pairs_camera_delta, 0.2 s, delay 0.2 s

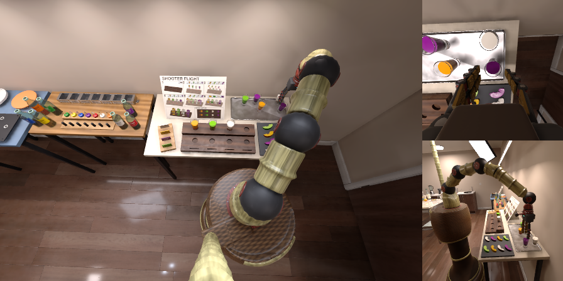R 506 -272 1114, 0 43 90, 100 2 -2, 64. Camera 1021, 0 -43 -90

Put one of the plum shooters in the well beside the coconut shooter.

position x=+1 y=+7 z=+14
